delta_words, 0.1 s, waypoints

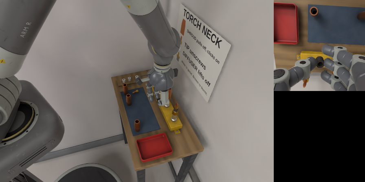R 79 580 495, 0 100 0, -27 0 96, 12, tips 0 -17 175, 30 13 177, 0 18 179, -30 14 177. Base. Camera 1611, -2 73 69, 100 3 0

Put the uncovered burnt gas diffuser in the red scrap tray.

R down 23 near 76 tipaway 0 close 12t500505498i500499500m500493498r500500500 B501500500
